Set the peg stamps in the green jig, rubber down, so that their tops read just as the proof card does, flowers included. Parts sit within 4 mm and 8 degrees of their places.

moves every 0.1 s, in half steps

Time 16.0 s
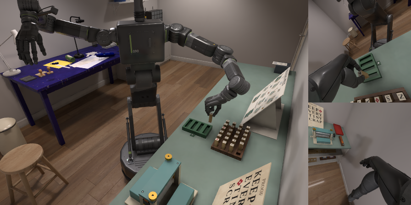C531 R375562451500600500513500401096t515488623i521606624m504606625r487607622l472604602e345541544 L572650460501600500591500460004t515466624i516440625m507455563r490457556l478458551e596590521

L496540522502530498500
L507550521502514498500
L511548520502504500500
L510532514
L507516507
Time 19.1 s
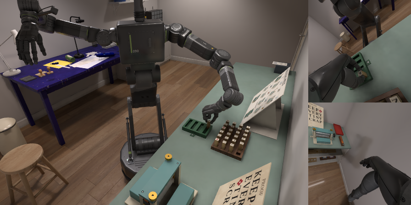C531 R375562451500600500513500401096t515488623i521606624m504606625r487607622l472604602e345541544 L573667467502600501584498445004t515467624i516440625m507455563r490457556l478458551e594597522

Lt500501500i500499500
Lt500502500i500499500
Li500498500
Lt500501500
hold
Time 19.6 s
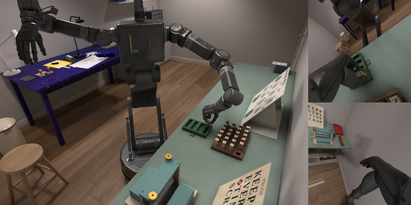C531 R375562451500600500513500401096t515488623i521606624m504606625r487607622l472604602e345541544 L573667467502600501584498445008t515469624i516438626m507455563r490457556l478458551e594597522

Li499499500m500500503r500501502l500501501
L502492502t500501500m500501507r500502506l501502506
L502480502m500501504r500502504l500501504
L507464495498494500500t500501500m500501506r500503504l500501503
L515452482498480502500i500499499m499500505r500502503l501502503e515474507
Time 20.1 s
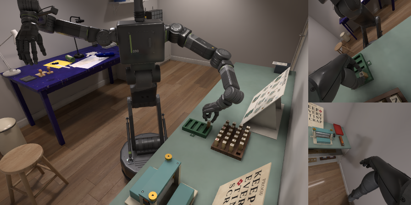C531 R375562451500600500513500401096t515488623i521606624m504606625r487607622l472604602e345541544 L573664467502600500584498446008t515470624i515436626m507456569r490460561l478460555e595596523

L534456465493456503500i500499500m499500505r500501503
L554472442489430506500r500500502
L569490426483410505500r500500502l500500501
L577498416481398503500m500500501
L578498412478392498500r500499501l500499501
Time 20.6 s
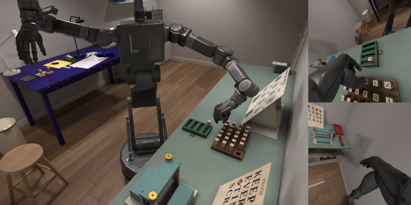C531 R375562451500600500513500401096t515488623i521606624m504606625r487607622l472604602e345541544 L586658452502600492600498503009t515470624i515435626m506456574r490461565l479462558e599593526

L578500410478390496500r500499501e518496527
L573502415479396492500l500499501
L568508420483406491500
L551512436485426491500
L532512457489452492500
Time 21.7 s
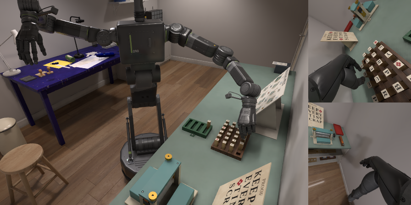C531 R375562451500600500513500401096t515488623i521606624m504606625r487607622l472604602e345541544 L606661429521597485557500582009t515470624i515435626m506456574r490460566l479461559e599593528

hold
L500500502
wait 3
L500508502
L501516504
L499526504
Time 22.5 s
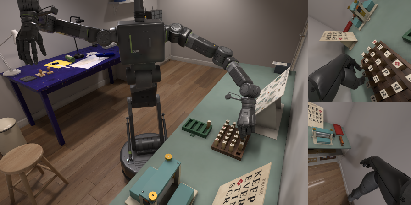C531 R375562451500600500513500401096t515488623i521606624m504606625r487607622l472604602e345541544 L605663429521597485557500582009t515470624i515435626m506456574r490460566l479461559e599594528

L500526502
L500524502
L502514500t500499501i500504500
L502506500t500496501i501506500
Lt500496500i501507499
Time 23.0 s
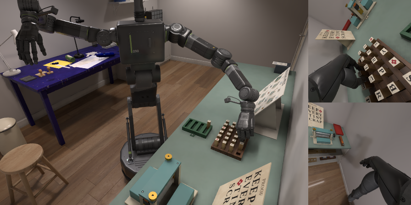C531 R375562451500600500513500401096t515488623i521606624m504606625r487607622l472604602e345541544 L606668429521597485557500582007t515469625i516438626m506456574r490460566l479461559e597597527

L500500502t500494500i501507500
Lt500496499i500504499
Lt501491497i501508497m500500498r500500499l500500499
Lt502487496i502513495m500500497r500500497l501500497
Lt501487495
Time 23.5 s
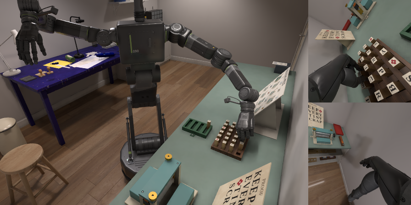C531 R375562451500600500513500401096t515488623i521606624m504606625r487607622l472604602e345541544 L605668430521597485558500582003t515467625i516441626m506456573r490460565l479461558e597597527

L500496502t501487496m500500497r500500497l501499497
L500488502m500500497r500500497l501500498
L502474502m500500497l500500498
L502446500m500500497r500500497l500500498
L499422504500504498500e526458514
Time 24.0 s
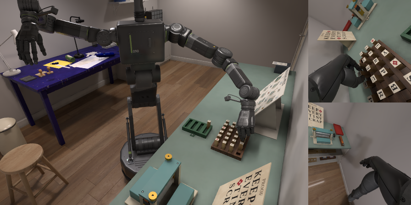C531 R375562451500600500513500401096t515488623i521606624m504606625r487607622l472604602e345541544 L605663430521597485558500582003t515466624i516441626m506456568r490460560l479460554e599595528

L488420512500516500500m500500497r500499497l500499498e527456521
L473438526500532500500e522472524
L452464545502560502500m500500497l500499498
L435486560502584500500t502488496m500500497r499499499
L422498568502600502500
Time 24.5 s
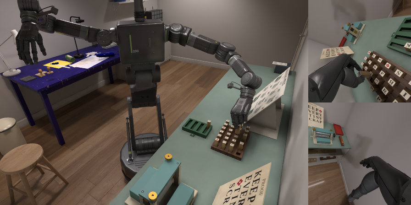C531 R375562451500600500513500401096t515488623i521606624m504606625r487607622l472604602e345541544 L599651435517597480578499562003t515466624i516441626m506456565r491459557l479459552e604589533

L415500571502606502500
L415500573502606502500m500499499r500499499l500499499e491504482
L417500571502606500500e488498478
L422500566502600500500
L429504559504590501500
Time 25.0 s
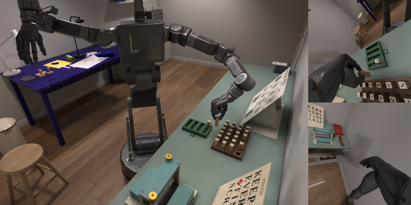C531 R375562451500600500513500401096t515488623i521606624m504606625r487607622l472604602e345541544 L576651454494597475596499472004t515466624i516441626m506455562r490458556l478458551e602590530

L450518542504564501500
L471532528502538500500
L494544521502516500500
L507548521
L511540518
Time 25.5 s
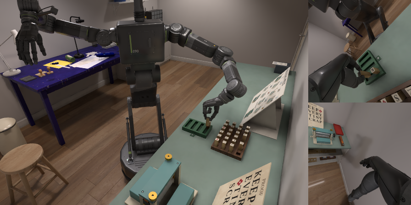C531 R375562451500600500513500401096t515488623i521606624m504606625r487607622l472604602e345541544 L569657461487597480582499443004t515466624i516441626m506455562r490458556l478458551e599594528

L508524512
hold
hold
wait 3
L502500502
L501504504
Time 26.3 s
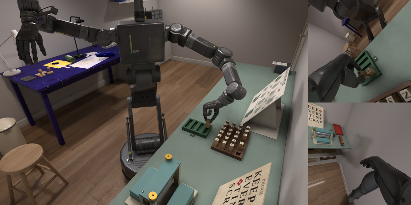C531 R375562451500600500513500401096t515488623i521606624m504606625r487607622l472604602e345541544 L570662463487597480582500443004t515466624i516441626m506455562r490458556l478458551e599595528

L501508506502500500500
L501510504
L500512502
L500512502
L502512502
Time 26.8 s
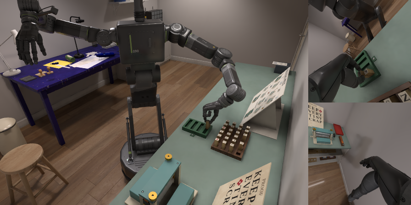C531 R375562451500600500513500401096t515488623i521606624m504606625r487607622l472604602e345541544 L570665464486597481582500443004t515466624i516441626m506455562r490458556l478458551e598597528

L504510503
L502510502
L502510502
L500508500
L500506500
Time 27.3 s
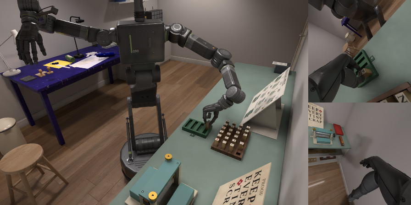C531 R375562451500600500513500401096t515488623i521606624m504606625r487607622l472604602e345541544 L571667464487597481582500443004t515466624i516441626m506455562r490458556l478458551e598598528

hold
hold
hold
Lt501494499i501507498
Lt500499500i500501500
Lt500501500i500499500
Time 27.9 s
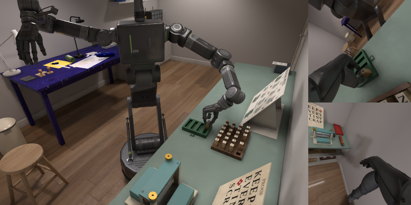C531 R375562451500600500513500401096t515488623i521606624m504606625r487607622l472604602e345541544 L570668464487597481582500443005t515468625i516440626m506455562r490458556l478458551e598598528

Lt500501500i500498500
Lt500502500i500498500
Lt500503500i499497500
hold
Lt500501500m500501504r500500503l500501503
Lr500501504
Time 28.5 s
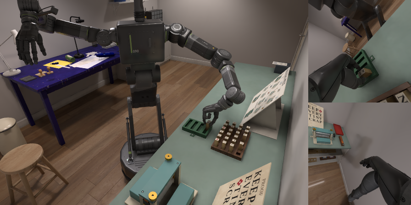C531 R375562451500600500513500401096t515488623i521606624m504606625r487607622l472604602e345541544 L570668464487597481582500443010t515471624i515436626m506455563r490458557l478458551e598598528

Lm500501508r500503505l501502506
L502492502i500500499m500500505r500501505l500501503
L502482502m500500503r500500504l500500503
L509466495498492500500m500500502r500499503l500500502
L518452487498480500500m500500502r500500502e518476513
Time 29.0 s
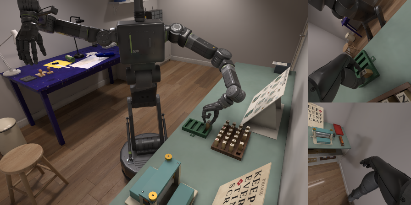C531 R375562451500600500513500401096t515488623i521606624m504606625r487607622l472604602e345541544 L571665464487597481583500444010t515471625i515436625m506456570r490459564l478460557e599597529

L541452474500456500500m500500502r500500502e523472520
L562470460500428502500m500500502l501500501e522480526
L582490445498406502500m500500502r500500501e521490532
L591498438496396501500m500500502
L594500437498392500500l500501501
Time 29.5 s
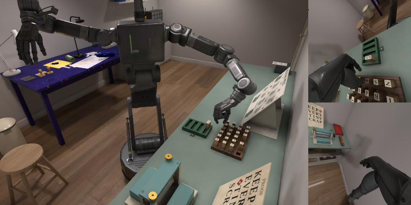C531 R375562451500600500513500401096t515488623i521606624m504606625r487607622l472604602e345541544 L587659453500597476600500502010t515471625i515435625m507456573r490460566l479460559e604593535

L596498433498390500500
L590502436496396497500
L583510439496402497500e501492496
L565512452496424497500
L540510468496452499500
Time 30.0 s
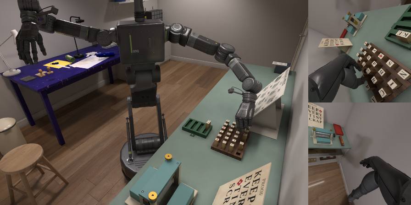C531 R375562451500600500513500401096t515488623i521606624m504606625r487607622l472604602e345541544 L607660439518597483569500572010t515471625i515435625m507456574r490460566l479461559e604592535

L519508485498476498500
hold
hold
hold
hold
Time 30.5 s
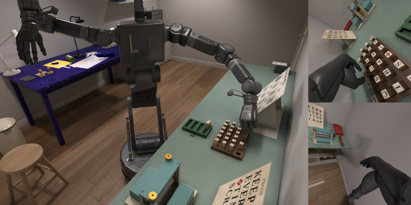C531 R375562451500600500513500401096t515488623i521606624m504606625r487607622l472604602e345541544 L611661436521597485557500582010t515471625i515435625m507456574r490460566l479461559e604592534

L500508502
L499518504
L499526504
L500528502
L500524500
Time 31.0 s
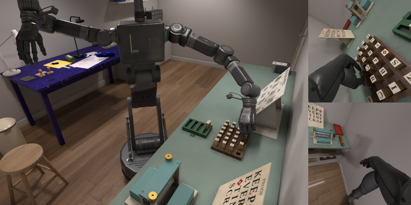C531 R376562451500600500513500401096t515488623i521606624m504606625r487607622l472604602e345541544 L611667437521597485557500582010t515471625i515435625m507456574r490460566l479461559e603594534

L500516500t500497500i500502500
Lt500494500i500504500
hold
Lt500495500i500504500
Lt500498499i500502499
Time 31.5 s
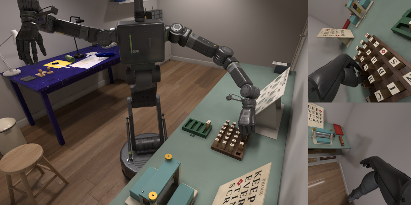C531 R375562451500600500513500401096t515488623i521606624m504606625r487607622l472604602e345541544 L611668437522596485557500582004t515466625i515438626m507456574r490460566l479461559e602595533

Lt501494498i501507498m500500499r500500499l500500499
Lt501489496i502511496m500500497r500500497l501500497
Lt502488496i502511497
Lt501488496m500500497r500500497l501499497
L500488502m500500497r500500497l501499497
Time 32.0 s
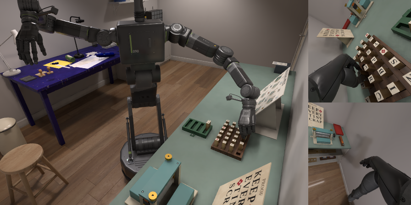C531 R375562451500600500513500401096t515488623i521606624m504606625r487607622l472604602e345541544 L611668437522597485557500582002t515465624i516439625m507456571r490460562l479461556e602595533

L500474502i502512496m500500497
L502444500m500500497r500500497l500500498
L500422502500502500500
L487420508500514500500m500500497r500499497l500500498
L469438517500532500500
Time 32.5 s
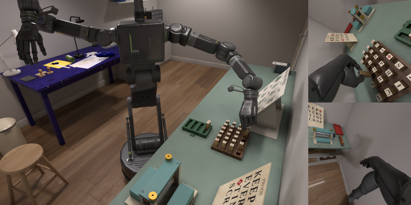C531 R376562451500600500513500401096t515488623i521606624m504606625r487607622l472604602e345541544 L609654438521596484562500578002t515465624i516439625m507456566r490459558l479460553e605589536

L442464531502560502500m500500497r500499498l500499498e507488507
L420484539502584502500e499498496
L405498545502598502500t502489497m500499498r499499499
L399500546502606500500
L395500547502608500500
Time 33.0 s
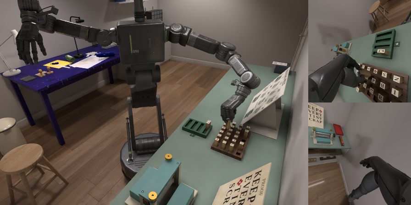C531 R376562451500600500513500401096t515488623i521606624m504606625r487607622l472604602e345541544 L588651447505597475599499516003t515465624i516439625m507455563r490458557l478459551e605589535

L397498546502608502500i501511496m500500499r500499499l500499499
L403500545502600502500e470506448
L414504540502590500500
L440516529502564500500
L464532520502540500500
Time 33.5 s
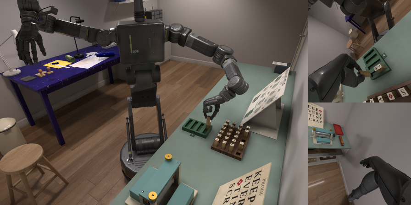C531 R375562451500600500513500401096t515488623i521606624m504606625r487607622l472604602e345541544 L567653456487597478585499447003t515465624i516439625m507455563r490457556l478458550e599592525

L491546519502518500500
L505550519
L511540516
L509522510
L505508505
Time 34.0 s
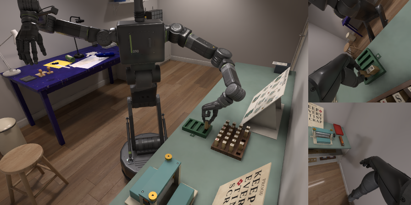C531 R375562451500600500513500401096t515488623i521606624m504606625r487607622l472604602e345541544 L568662459486597480582500443003t515465624i516439625m507455563r490457556l478458550e597596525

hold
hold
hold
L501500504
L505502507500502500500
L505506507
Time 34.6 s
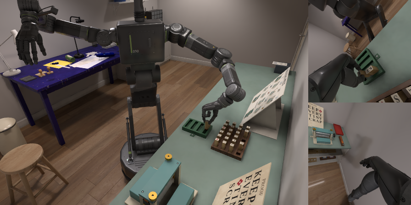C531 R375562451500600500513500401096t515488623i521606624m504606625r487607622l472604602e345541544 L568662460486597480582500442003t515465624i516439625m507455563r490457556l478458550e597596525

L503510505
L502512502
L502512502
L502510502
L502510502
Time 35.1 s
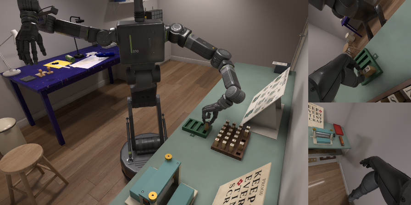C531 R375562451500600500513500401096t515488623i521606624m504606625r487607622l472604602e345541544 L569665461486597480582500442003t515465624i516439625m507455563r490457556l478458550e596597525

L502510500
L500510500
L500508502
L500506502
hold
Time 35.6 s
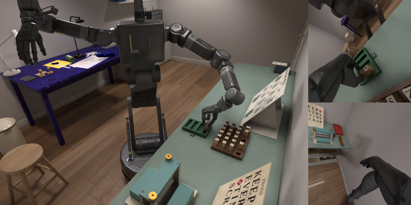C531 R375562451500600500513500401096t515488623i521606624m504606625r487607622l472604602e345541544 L569668461486597480582500442003t515465624i516439625m507455563r490457556l478458550e596598525

hold
L502500502
hold
hold
Lt501491497i502509497
Lt500497499i500503499
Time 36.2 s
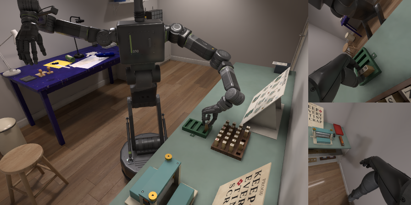C531 R375562451500600500513500401096t515488623i521606624m504606625r487607622l472604602e345541544 L569668461486597480582500442003t515465624i516439625m507455563r490457556l478458550e596598525

Lt500501500i500499500
Lt500501500
Lt500502500i500498500
hold
L500496500
L500488500t500503500m500500502r500501502l500501501
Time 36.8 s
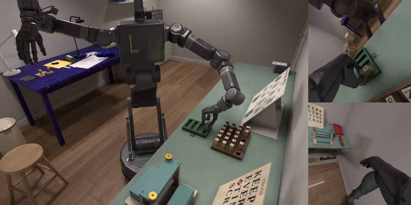C531 R375562451500600500513500401096t515488623i521606624m504606625r487607622l472604602e345541544 L569668461486597480582500442007t515468624i516436625m507455563r490457556l478458550e596598525

L502474500500498500500m500501507r500503503l501502505
L508458499500486500500m500501505r500502506l500501504e520476512
L517448497502470498500m500502505r500501504l501502504
L530460491504440499500m500502504r500500503l500501504
L543480485506416499500r500500502l501501504
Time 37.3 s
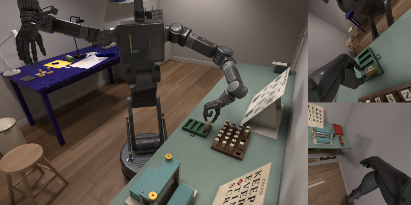C531 R375562451500600500513500401096t515488623i521606624m504606625r487607622l472604602e345541544 L572659459491597479591499459009t515471624i516436625m507458570r490460562l478461556e601594530

L552494482508396499500m499500502r500500502
L556498479508390501500m499499502r500500502
L556498479508388501500r500500502l500500501e531476558
L556498479508390503500r500500502e526470549
L554498479505394505500m500499501
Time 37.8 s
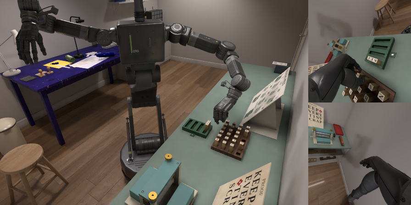C531 R376562451500600500513500401096t515488623i521606624m504606625r487607622l472604602e345541544 L586659455508599487588499548009t515471624i516436625m506458573r490460565l479461559e608589543

L550500480503402505500m500499501
L548498480503406505500m500499501
L546498481501412504500
L543498483501414506500
L543500483501414506500m500500501e495522503
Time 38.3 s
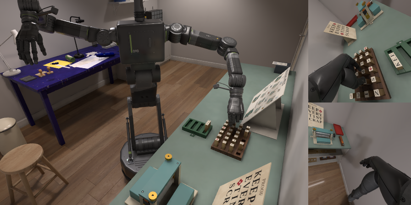C531 R375562451500600500513500401096t515488623i521606624m504606625r487607622l472604602e345541544 L597659451509600498528500596009t515471624i516436625m506457574r490460566l479461559e610585547

L548498482501408506500e488544500
L556502481499398506500
L558500479497394506500
L558504479497394506500
L554510481497398506500
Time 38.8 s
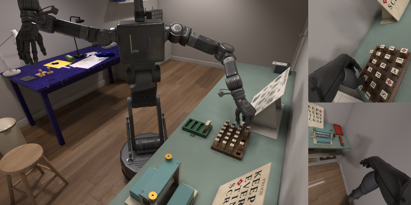C531 R376562451500600500513500401096t515488623i521606624m504606625r487607622l472604602e345541544 L609659447503600501456500590009t515471624i516436625m506457574r490460566l479461559e606594543

L543514485497418504500
L526512492498448502500
L512510498498474500500
L506504501
hold
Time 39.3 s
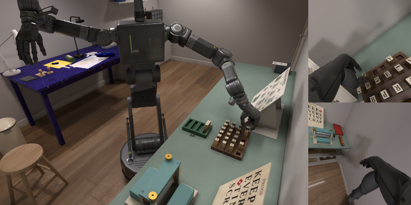C531 R375562451500600500513500401096t515488623i521606624m504606625r487607622l472604602e345541544 L616661444500600499418500557009t515471624i516436625m506457574r490460566l479461559e602599537

hold
hold
L498508500502500498500
L496516499
L498526500
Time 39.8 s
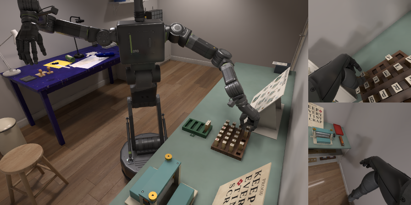C531 R375562451500600500513500401096t515488623i521606624m504606625r487607622l472604602e345541544 L616663444501600500418500557009t515471624i516436625m506457574r490460566l479461559e601600536

L502528502
L500524502
L500514500t500497500i500501500
L500506500t500495500i500503500
hold
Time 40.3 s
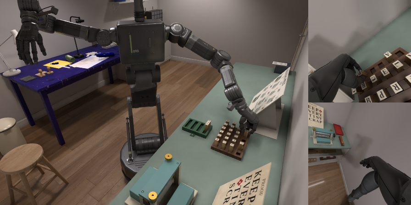C531 R375562451500600500513500401096t515488623i521606624m504606625r487607622l472604602e345541544 L616668444501600500418500557005t515467624i516437625m506457574r490460566l479461559e600602535

Lt500496500i500504500
Lt500499500i500501500
Lt500495498i500505498m500500499r500500499l500500499
Lt501491497i501509497m500500497r500500497l501500497
Lt501488496i502511496
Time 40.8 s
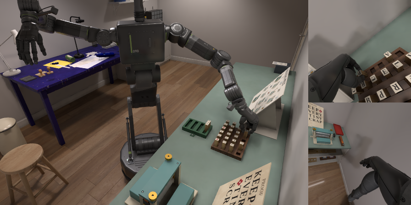C531 R375562451500600500513500401096t515488623i521606624m504606625r487607622l472604602e345541544 L616668444501600500418500557003t515466624i515439625m506457573r490460564l479461558e600602535

L502496500m500500497r500500497l501499497
L500488500m500500497r500500497l501499497
L500472500i501510497m500500497
L500444502m500500497r500500497l500500498
L500420502500504500500e521464508
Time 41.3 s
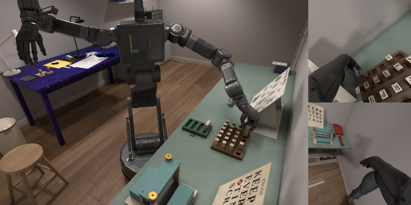C531 R375562451500600500513500401096t515488623i521606624m504606625r487607622l472604602e345541544 L616663444501600500418500557002t515465624i516439625m506456569r490460560l479460554e601600536

L489420502500518500500m500500497r500499497l500500498
L479440505500536500500
L462468508500564502500m500500497l500499498
L451486512502588502500
L443498513502600502500m500499497r499499499l500499499
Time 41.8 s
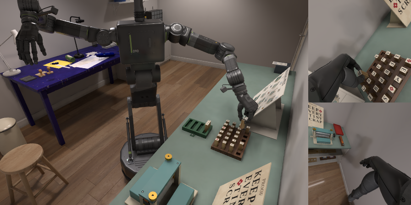C531 R375562451500600500513500401096t515488623i521606624m504606625r487607622l472604602e345541543 L608651445501600501454499589002t515465624i516439625m506456565r490459557l479459551e607592543

L441500512500602502500
L443498511498598502500e512476514
L448498510498594502500r500498499l500499500
L448498508500594502500
L446500509502596502500
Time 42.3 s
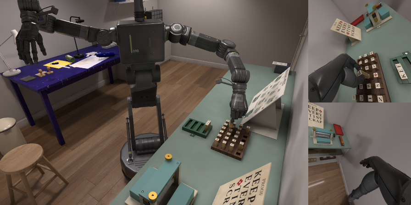C531 R375562451500600500513500401096t515488623i521606624m504606625r487607622l472604602e345541544 L594651448501600501534499594003t515465624i516439625m506455563r490457556l478458551e609589546

L444500509502598502500
L441500510500602502500
L438500510499606504500
L437498512502610502500
L437498512502610500500
